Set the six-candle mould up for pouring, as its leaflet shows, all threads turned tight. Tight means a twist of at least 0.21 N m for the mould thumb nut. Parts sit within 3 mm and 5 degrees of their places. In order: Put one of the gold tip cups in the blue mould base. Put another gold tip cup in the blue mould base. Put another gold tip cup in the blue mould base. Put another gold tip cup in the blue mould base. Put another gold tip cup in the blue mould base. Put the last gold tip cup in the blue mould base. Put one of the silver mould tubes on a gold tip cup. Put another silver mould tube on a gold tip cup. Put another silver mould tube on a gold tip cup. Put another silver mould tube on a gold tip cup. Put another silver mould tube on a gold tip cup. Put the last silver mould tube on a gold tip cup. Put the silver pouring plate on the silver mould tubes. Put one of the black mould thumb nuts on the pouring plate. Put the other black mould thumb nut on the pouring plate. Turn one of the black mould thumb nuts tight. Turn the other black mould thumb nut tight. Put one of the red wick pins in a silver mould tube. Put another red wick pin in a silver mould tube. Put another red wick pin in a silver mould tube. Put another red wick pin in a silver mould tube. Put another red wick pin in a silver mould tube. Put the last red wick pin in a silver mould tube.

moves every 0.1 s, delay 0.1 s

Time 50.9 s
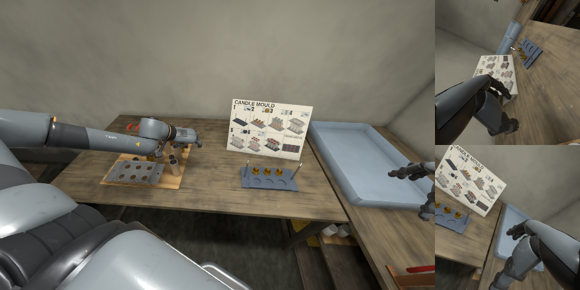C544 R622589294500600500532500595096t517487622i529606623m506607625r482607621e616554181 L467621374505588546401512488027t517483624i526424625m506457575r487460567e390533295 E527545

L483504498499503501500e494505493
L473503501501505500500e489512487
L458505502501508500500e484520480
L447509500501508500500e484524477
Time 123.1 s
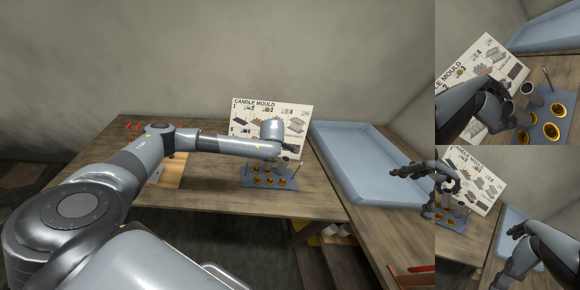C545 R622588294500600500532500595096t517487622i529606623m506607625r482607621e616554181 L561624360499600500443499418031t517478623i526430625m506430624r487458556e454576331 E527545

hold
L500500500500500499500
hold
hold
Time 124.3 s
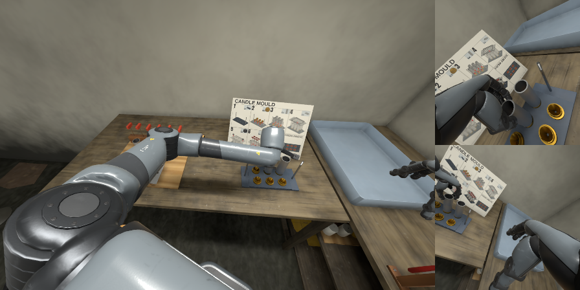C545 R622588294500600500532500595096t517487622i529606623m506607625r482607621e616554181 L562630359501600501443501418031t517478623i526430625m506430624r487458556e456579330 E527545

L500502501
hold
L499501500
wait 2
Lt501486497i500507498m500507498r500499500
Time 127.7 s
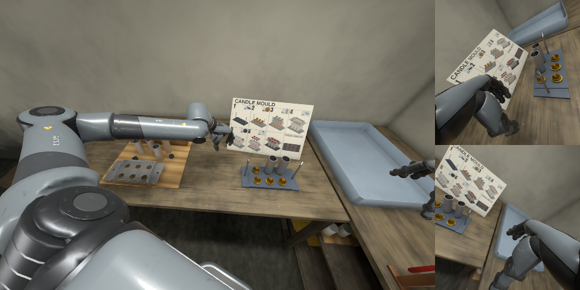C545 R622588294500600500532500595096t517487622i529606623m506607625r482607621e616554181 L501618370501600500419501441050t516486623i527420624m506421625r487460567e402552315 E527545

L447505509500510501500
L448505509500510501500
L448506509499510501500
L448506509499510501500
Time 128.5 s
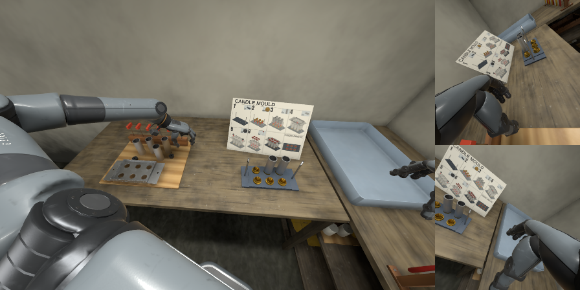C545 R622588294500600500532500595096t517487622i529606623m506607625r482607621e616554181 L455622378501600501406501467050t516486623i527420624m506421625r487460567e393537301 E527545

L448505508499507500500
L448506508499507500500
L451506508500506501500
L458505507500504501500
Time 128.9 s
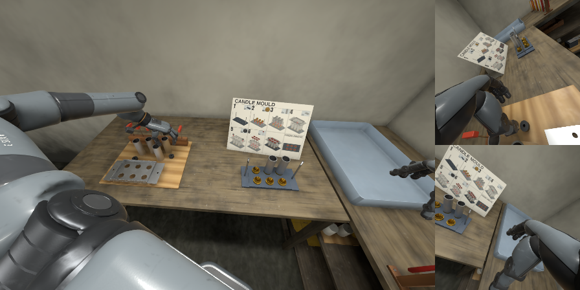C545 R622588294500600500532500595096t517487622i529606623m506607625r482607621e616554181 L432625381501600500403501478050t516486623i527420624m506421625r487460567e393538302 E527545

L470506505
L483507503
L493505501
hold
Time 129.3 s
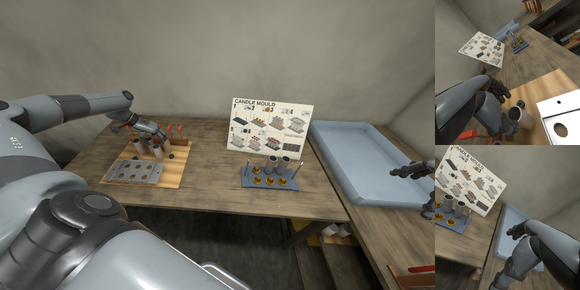C545 R622588294500600500532500595096t517487622i529606623m506607625r482607621e616554181 L418627384500600500402501481050t516486623i527420624m506421625r487460567e393542303 E527545

L500500500
hold
hold
L501508500
L501515500500501500500
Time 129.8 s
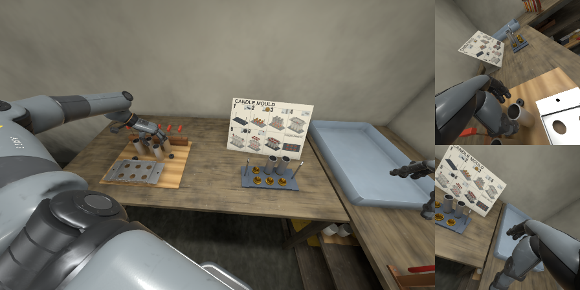C545 R622588294500600500532500595096t517487622i529606623m506607625r482607621e616554181 L418628384500600500402500481050t516486623i527420624m506421625r487460567e393542304 E527545

L500515499
L499511500
L500506500
hold
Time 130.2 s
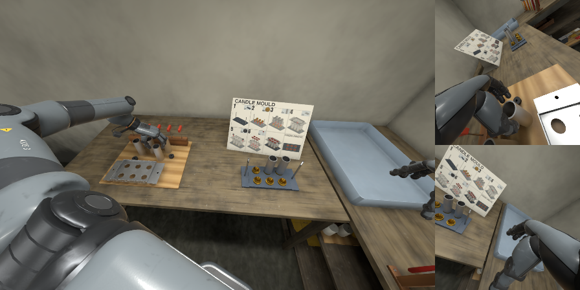C545 R622588294500600500532500595096t517487622i529606623m506607625r482607621e616554181 L418634384500600500402500482050t516486623i527420624m506421625r487460567e394546305 E527545

hold
hold
Lt501497500i500503500m500503500
Lt501495500i500505500m500505500
Lm500505500
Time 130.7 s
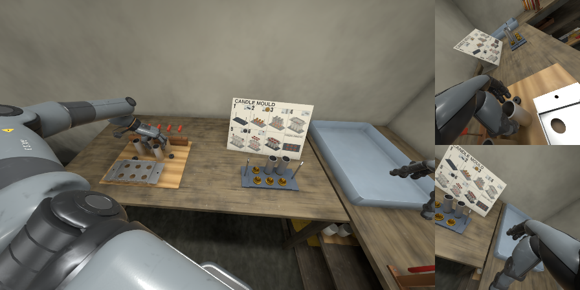C545 R622588294500600500532500595096t517487622i529606623m506607625r482607621e616554181 L418634384500600500402500482049t516486623i527421625m506421625r487460567e394546305 E527545

Lt500496500i500505500m500505500
Lt500496500i500505500m500505500
Li500505500m500505500
Lt500496500i500504500m500505500
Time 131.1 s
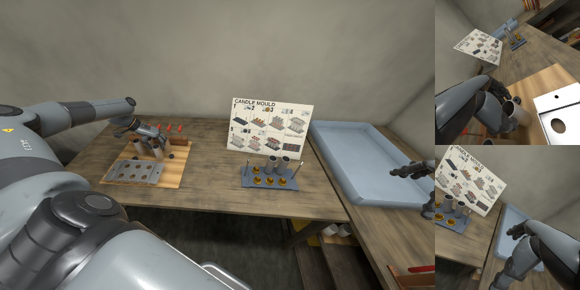C545 R622588294500600500532500595096t517487622i529606623m506607625r482607621e616554181 L418634384500600500402500482037t517481623i526427625m506428625r487460567e394546305 E527545

Lt500501500i500505500m500505500
Lt500496499i500501499m500501499
Lt501488498i500504499m500504498r500500498
Lt501480496i500506499m500506498r500500497
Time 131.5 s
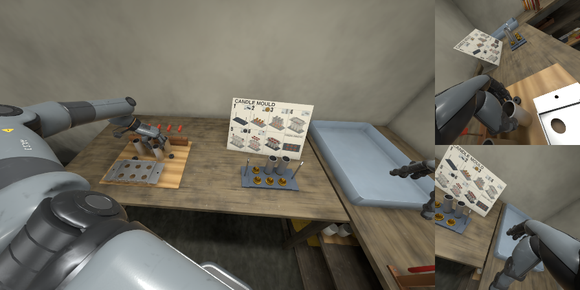C545 R622588294500600500532500595096t517487622i529606623m506607625r482607621e616554181 L418634384500600500402500482034t517482624i526431625m506431625r487460567e394546305 E527545

Li499507499m500507498
L500499500t501482496i499509498m500509497r500500497
L500494500i499510498m500510497r500500497
L501487500
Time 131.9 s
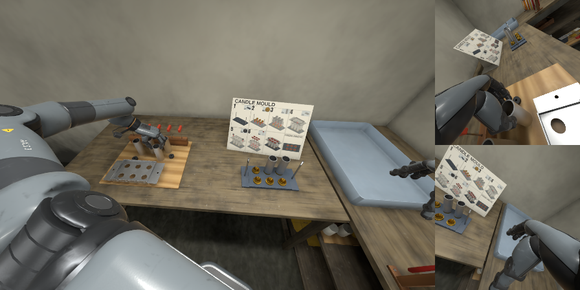C545 R622588294500600500532500595096t517487622i529606623m506607625r482607621e616554181 L418634384500600500402500482032t516478623i526430625m506430625r487460564e394546305 E527545

L509479500500499500500t502482496r500500497
L519475501500498500500
L534479503500497500500
L547486505500495500500t503482496r500499497
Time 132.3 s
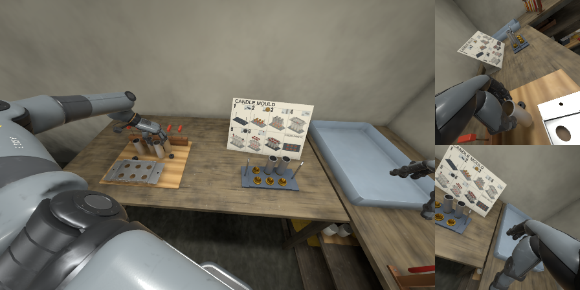C545 R622588294500600500532500595096t517487622i529606623m506607625r482607621e616554181 L422626384500600500402500481031t516478623i526430625m506431625r487460560e393541303 E527545

L553492505500493500500e504494504
L554495505500492500500e505497506
L555495505501491499500e504504507
L555497503501490499500r500498499e505508509
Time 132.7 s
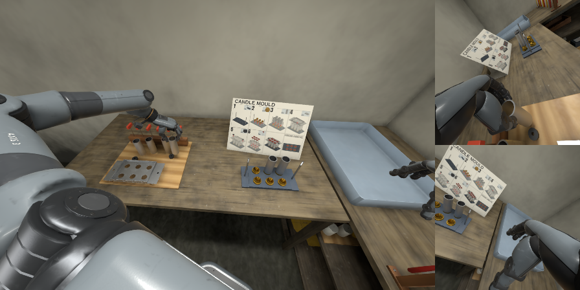C545 R622588294500600500532500595096t517487622i529606623m506607625r482607621e616554181 L444622386499600500404499471031t517478623i526430625m506431625r487459557e395540305 E527545

L554497501500490500500e506507509
L555496500500489500500e508509512
L555496498501489500500e510508513
L556496495501489499500
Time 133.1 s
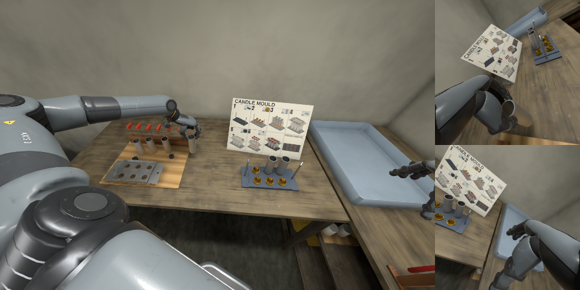C545 R622588294500600500532500595096t517487622i529606623m506607625r482607621e616554181 L468621387499600499410499456031t517478623i526430625m506431625r486457556e398544310 E527545

L556496491501488499500
L554496488500488499500
L553496486500488500500
L551497485501489500500
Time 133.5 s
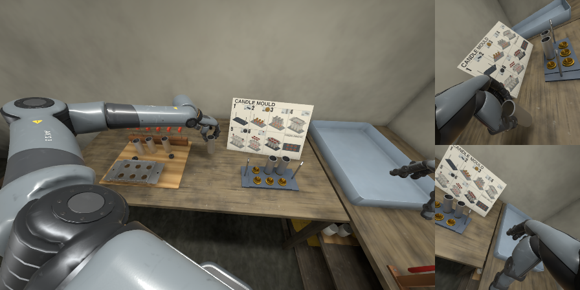C545 R622588294500600500532500595096t517487622i529606623m506607625r482607621e616554181 L492619384500600500419500441031t517478623i526430625m506431625r486457556e404549316 E527545

L552497482501489499500
L551497480500489499500
L550496479500490500500
L549496478501491500500e536517517
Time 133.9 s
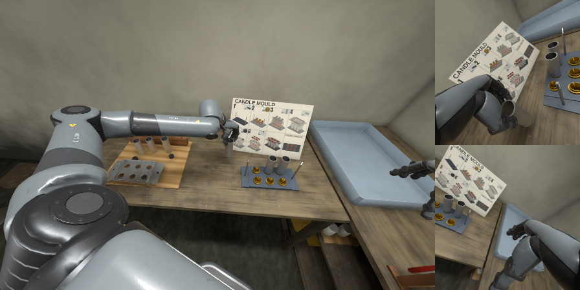C545 R622588294500600500532500595096t517487622i529606623m506607625r482607621e616554181 L515618376500600500430500428031t517478623i526430625m506431625r486457556e414558324 E527545

L550497477501492500500e540515516
L549500478500492500500e544515514
L544508480500494500500
L536515483500496500500
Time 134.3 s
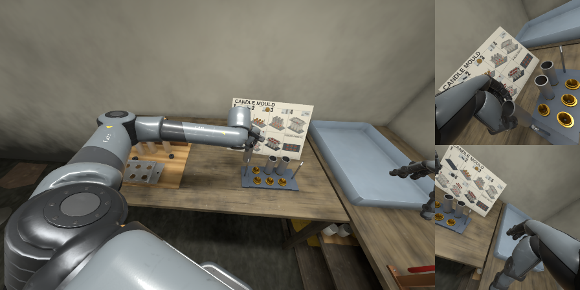C545 R622588294500600500532500595096t517487622i529606623m506607625r482607621e616554181 L537617366500600500440500420031t517478623i526430625m506431625r486457556e432566331 E527545

L521519489
L507518496500499499500
L500511499
hold
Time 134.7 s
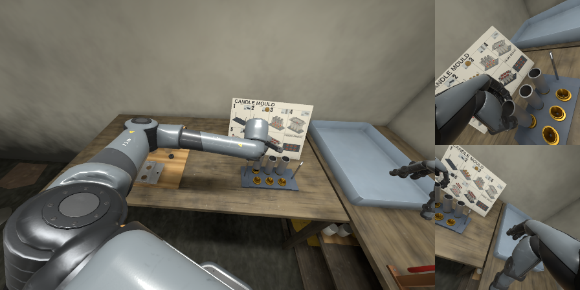C545 R622588294500600500532500595096t517487622i529606623m506607625r482607621e616554181 L547625361500600500444500417031t517478623i526430625m506431625r486457556e442572332 E527545

hold
hold
hold
hold
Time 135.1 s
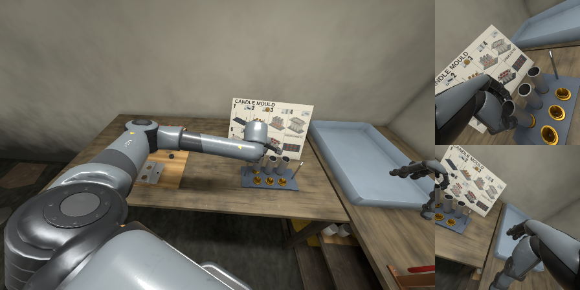C545 R622588294500600500532500595096t517487622i529606623m506607625r482607621e616554181 L547626361500600500444500417031t517478623i526430625m506431625r486457556e442573332 E527545

L499504500501500499500
L500508500
L500508500
L500507500500500499500
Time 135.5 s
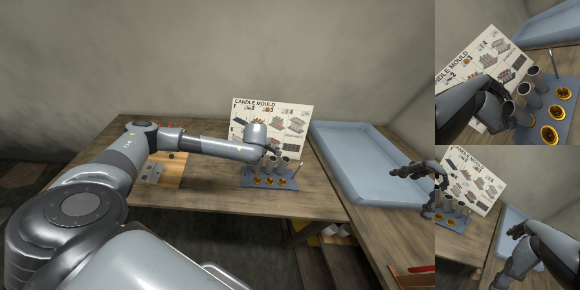C545 R622588294500600500532500595096t517487622i529606623m506607625r482607621e616554181 L547627361501600501444501417031t517478623i526430625m506431625r486457556e442574331 E527545

L500507500
L500507500
L500505500
L500503500
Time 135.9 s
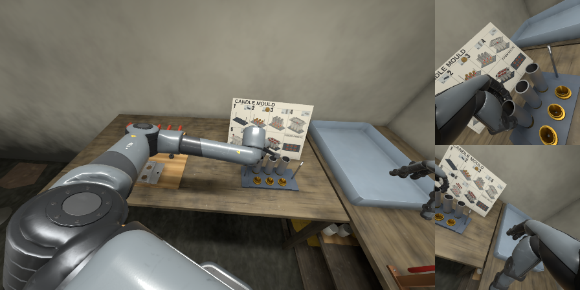C545 R622588294500600500532500595096t517487622i529606623m506607625r482607621e616554181 L547631361502600501444502417031t517478623i526430625m506431625r486457556e442576331 E527545

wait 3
Lt501491499i500505499m500505499
Lt499500500i500501500m500501500
Lt500501500i500499500m500499500
Lt500501500i500498500m500498500
Lt500501500i500497500m500497500
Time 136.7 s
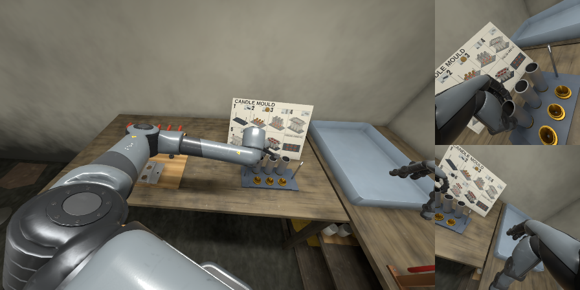C544 R622588294500600500532500595096t517487622i529606623m506607625r482607621e616554181 L548631361502600501444502417034t517480624i526429625m506430625r486457556e442576331 E527545

Lt500502500i500497500m500497500
Lt500508500i501492500m500491500r500501504
Lt500506500m500493500r500503506
Lt500503500i500495500r500503507
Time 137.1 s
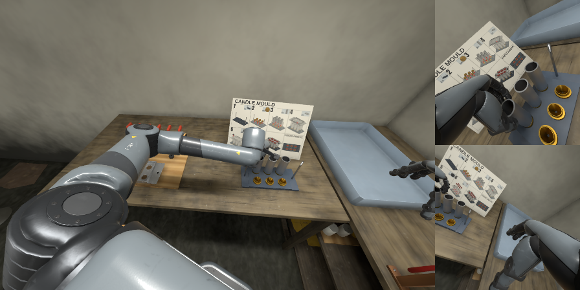C545 R622588294500600500532500595096t517487622i529606623m506607625r482607621e616554181 L547631361502600501444502417041t517483624i526425625m506426625r486457557e442576330 E527545

Li500499500r500501506
Lr500500504
Lr500500503
L499494500
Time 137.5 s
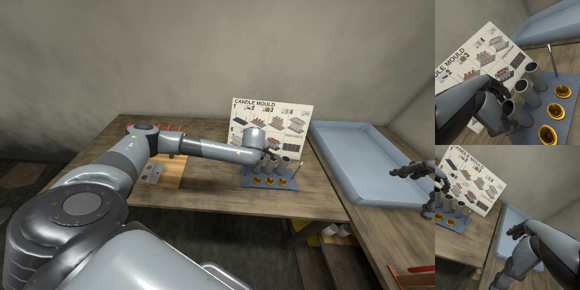C545 R622588294500600500532500595096t517487622i529606623m506607625r482607621e616554181 L547631361502600501444502417049t517486624i527420625m506421625r487460565e442576330 E527545

L499484500r500500501e498490503
L494474501e493483504
L483465504
L469468507
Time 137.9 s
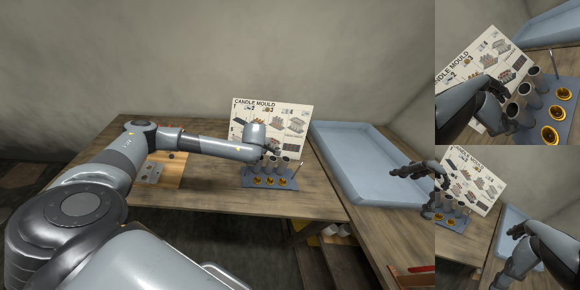C545 R622588294500600500532500595096t517487622i529606623m506607625r482607621e616554181 L546625361502600501444502417049t517486624i527421625m506421625r487460567e440572331 E527545

L456478509500499501500
L449490510
L447498511499499500500
L447502511499499500500e457478480
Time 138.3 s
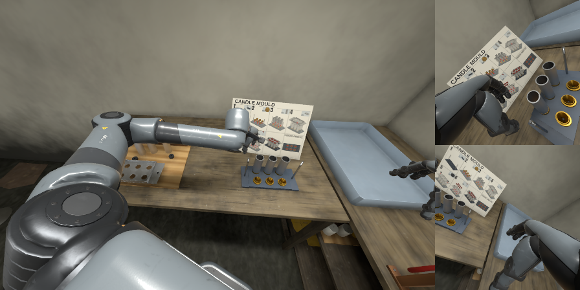C545 R622588294500600500532500595096t517487622i529606623m506607625r482607621e616554181 L529615365501600501445502417049t517486624i527421625m506421625r487460567e424564328 E527545

L447504511
L448504511500498501500
L448504511
L447505511499499501500
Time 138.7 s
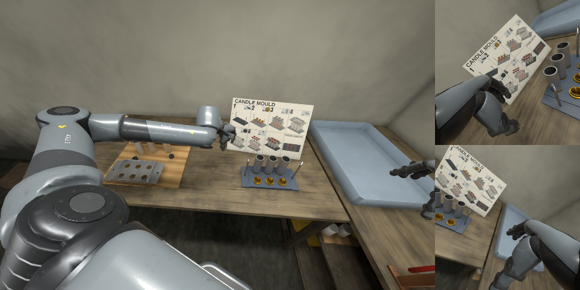C545 R622588294500600500532500595096t517487622i529606623m506607625r482607621e616554181 L506616370501600501446502416049t517486624i527421625m506421625r487460567e406555319 E527545

L447505511499498500500
L448505511
L447505512500498501500
L447505512
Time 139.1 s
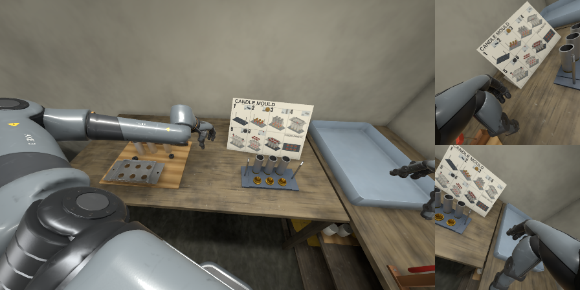C545 R622588294500600500532500595096t517487622i529606623m506607625r482607621e616554181 L482618375501600501448501415049t517486624i527421625m506421625r487460567e396543307 E527545

L447505511499498500500
L447504511499498500500
L447504511
L447505511500498501500
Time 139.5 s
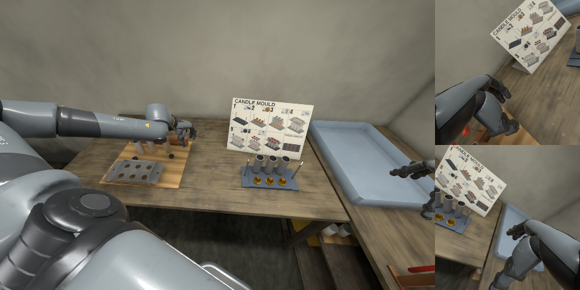C545 R622588294500600500532500595096t517487622i529606623m506607625r482607621e616554181 L459620381501600500450501413049t517486624i527421625m506421625r487460567e392533298 E527545

L447505512
L447505512500498501500
L447504512
L446504512500498501500
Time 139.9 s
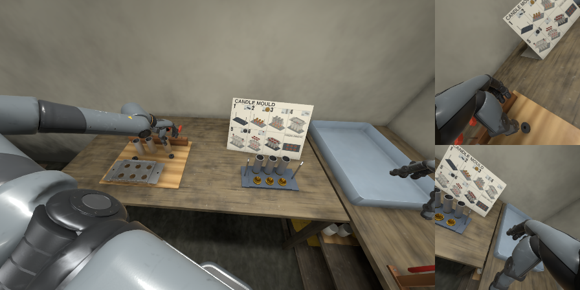C545 R622588294500600500532500595096t517487622i529606623m506607625r482607621e616554181 L435622386500600500452500412049t517486624i527421625m506421625r487460567e391529294 E527545

L447504511
L446505511
L447505511499499500500
L449504511
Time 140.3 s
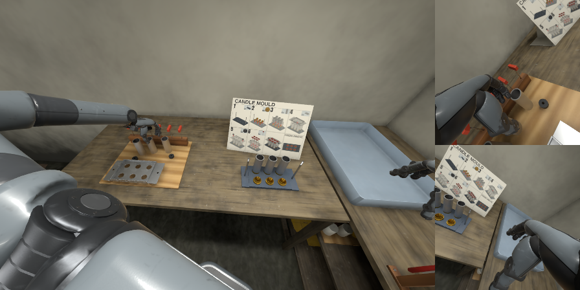C545 R622588294500600500532500595096t517487622i529606623m506607625r482607621e616554181 L412624391500600500454501411049t517486624i527421625m506421625r487460567e391530295 E527545

L452504510500499501500
L462505508
L475507504
L488506502
